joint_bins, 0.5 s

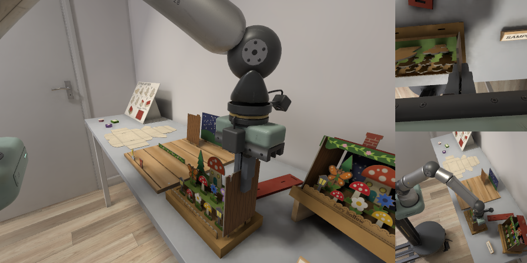R joints 32 47 -15 81 14 54 -51, 497 -402 119, 0 0 -100, 0 -100 0, 2. Torso joints 555. Base. Camera 251 -586 315, 58 76 -30, 80 -61 -1

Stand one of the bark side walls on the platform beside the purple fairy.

128 130 129 129 128 125 128 0 128 128 128 128
